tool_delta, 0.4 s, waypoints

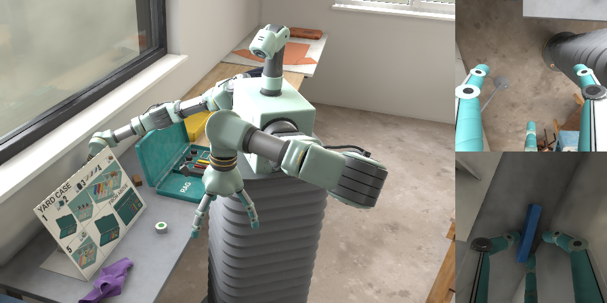R -569 1056 1380, -35 92 -19, -90 -28 34, 43, tips 0 -29 146, 26 15 147, -26 15 147. L 9 632 747, 0 100 0, -26 0 97, 142, tips 0 82 147, 71 -41 147, -71 -41 147. Base. Camera 1079, 2 52 86, 100 -4 0

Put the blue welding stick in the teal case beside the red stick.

R499500501500500500487t500506500i493496500m507497500 L501500500500500500500 B500500500
